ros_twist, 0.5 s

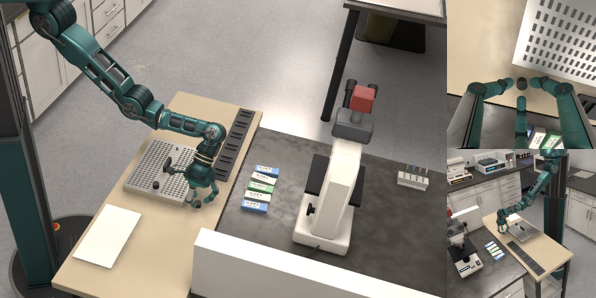R 473 -332 926, 0 0 -100, 68 74 0, 34, tips 0 -25 152, 22 13 152, -22 13 152. Base. Camera 220 -1412 2136, 21 72 -66, 97 -21 8

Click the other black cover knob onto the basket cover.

twist: {linear: {x: -0.001, y: -0.001, z: -0.022}, angular: {x: 0.00, y: 0.00, z: 0.00}}
gripper: {position: 0.018}
thumb: {thumb_x: 0.000, thumb_y: 0.014, thumb_z: 0.000}
index: {index_x: -0.013, index_y: -0.006, index_z: 0.000}
middle: {middle_x: 0.012, middle_y: -0.007, middle_z: 0.000}
cmd_vel: {linear: {x: 0.000, y: 0.000}, angular: {z: 0.000}}
